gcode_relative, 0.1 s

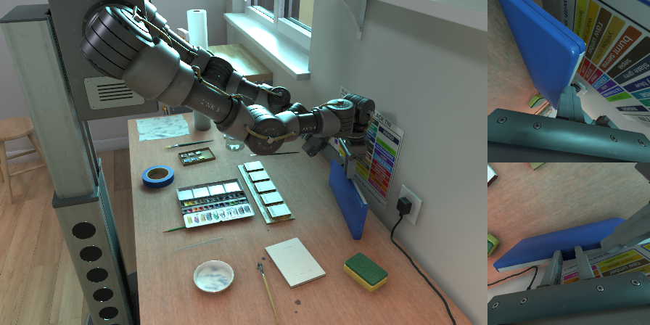R 668 -159 145, 3 -1 -100, 22 98 0, 24. L 677 -91 143, 48 -75 -46, 57 -13 81, 0. Base. Camera 94 -1004 786, 23 82 -53, 96 -28 0

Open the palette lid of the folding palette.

T1 G91 G1 X3.4 Y-0.4 Z-0.5 A0.0 B0.0 C0.0 S13.8
T2 G91 G1 X-1.7 Y0.0 Z-0.6
